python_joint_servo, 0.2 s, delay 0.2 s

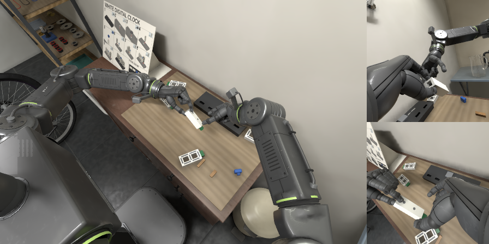R joints 94 45 -93 94 124 -57 44, 503 -64 193, -58 59 -56, 81 35 -47, 39, tips 12 4 104, 13 74 106, 5 36 62, -9 34 55, -18 33 49. L joints 62 52 -71 116 113 -14 -11, 474 1 199, -2 -79 -61, -60 50 -63, 7, tips 13 -25 104, 13 -53 105, 6 -38 53, -8 -34 48, -18 -34 43. Torso joints 661. Base. Camera 244 -268 696, 32 42 -85, 70 -71 -9
right.servo_j([1.632, 0.793, -1.628, 1.634, 2.156, -1.003, 0.772])
right.gripper.move(0.039)
right.move_thumb(0.012, 0.004, 0.104)
right.move_index(0.013, 0.074, 0.106)
right.move_middle(0.005, 0.036, 0.062)
right.move_ring(-0.009, 0.034, 0.055)
right.move_little(-0.018, 0.033, 0.049)
left.servo_j([1.085, 0.903, -1.245, 2.029, 1.971, -0.237, -0.195])
left.gripper.move(0.007)
left.move_thumb(0.013, -0.025, 0.104)
left.move_index(0.013, -0.053, 0.105)
left.move_middle(0.006, -0.038, 0.053)
left.move_ring(-0.008, -0.034, 0.048)
left.move_little(-0.018, -0.034, 0.043)
torso.move(0.661)
base.move(0.000, 0.000, 0.000)

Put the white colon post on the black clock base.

right.servo_j([1.632, 0.813, -1.700, 1.554, 1.924, -0.941, 0.660])
right.move_index(0.013, 0.074, 0.105)
right.move_ring(-0.009, 0.034, 0.056)
left.servo_j([1.337, 0.795, -1.322, 2.012, 1.062, -0.579, 0.912])
left.gripper.move(0.000)
left.move_thumb(0.014, -0.040, 0.100)
left.move_index(0.015, -0.039, 0.100)
left.move_ring(-0.008, -0.035, 0.047)
left.move_little(-0.018, -0.035, 0.043)
